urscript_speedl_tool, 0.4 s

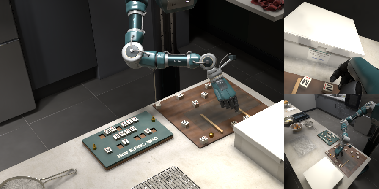R 305 1175 1570, 26 96 9, 32 0 -95, 25, tips 15 19 124, 15 75 126, 6 43 74, -10 40 66, -21 39 59. Base. Camera 1268, -4 57 82, 100 7 0

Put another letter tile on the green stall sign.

speedl(in_tool([0.071, 0.033, 0.078, -0.02, 0.05, 0.04]), a=5)
rq_move(189)
set_thumb([0.000, 0.000, 0.000])
set_index([0.000, 0.000, 0.000])
set_middle([0.000, 0.000, 0.000])
set_ring([0.000, 0.000, 0.000])
set_little([0.000, 0.000, 0.000])
set_base([0.000, 0.000, 0.000])
